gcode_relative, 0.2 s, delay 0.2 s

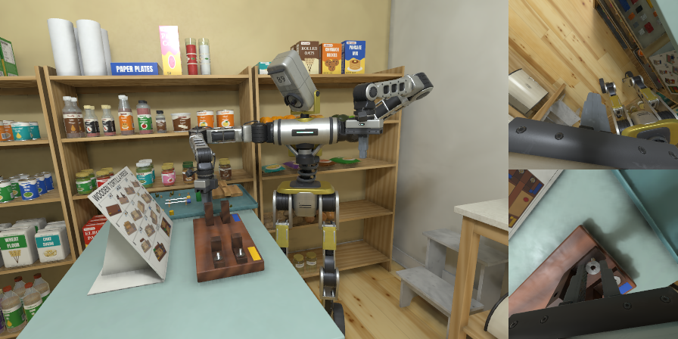R 386 -385 86, 0 0 -100, -100 8 0, 23. L 380 200 288, 0 0 -100, -48 -88 0, 0. Base. Camera 1345 5 439, -96 -19 -20, -19 98 -4

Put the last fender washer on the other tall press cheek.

T1 G91 G1 X0.0 Y0.1 Z-3.3 A0.0 B0.0 C0.0 S17.8
